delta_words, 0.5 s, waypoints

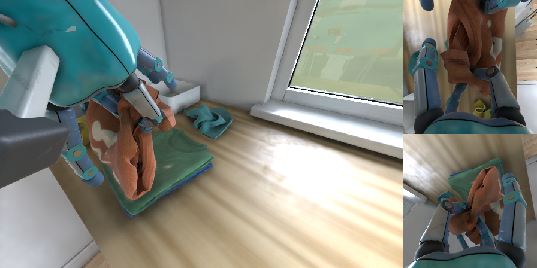R -78 91 155, 10 90 43, -89 -12 44, 5, tips 0 -11 121, 75 0 122, 0 7 119, -75 0 122. L -149 94 251, 41 91 -10, -4 -9 -99, 4, tips 0 10 121, 77 0 122, 0 -8 120, -76 0 122. Base. Head 0 35. Camera 272, 0 58 82, 100 0 0

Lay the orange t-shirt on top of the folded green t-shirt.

R left 10 down 21 near 3 tipnear 1 cw 1 tipleft 1 close 5t500517488i501500499m500480486r499500499 L left 9 down 21 near 2 cw 1 tipleft 1 close 4t500483489i500500500m500522484r500500500 B500500500 E500501
